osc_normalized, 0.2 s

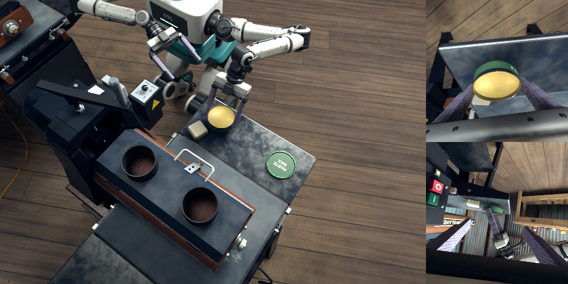R 316 221 933, 20 93 -31, -98 21 0, 128. L 391 451 874, 50 3 -87, -6 100 0, 107. Camera 919 786 1914, -36 -26 -90, -58 81 0

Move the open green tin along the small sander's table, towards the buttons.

[0.000, 0.000, 0.000, 0.000, 0.000, 0.000, -1.00, -0.122, -0.171, -0.012, 0.006, -0.007, -0.132, -0.52]
